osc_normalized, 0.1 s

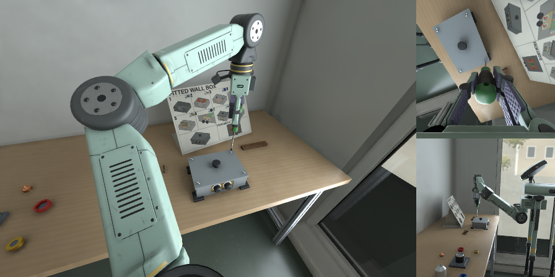R 658 -240 236, 0 0 -100, 93 -38 0, 31. Base. Head -16 37. Camera 240 -23 491, 77 -21 -61, -27 -96 0

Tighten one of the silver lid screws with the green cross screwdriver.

[0.001, 0.000, -0.011, 0.000, -0.001, -0.055, 1.00, 0.000, 0.000, 0.000, 0.000, 0.000]
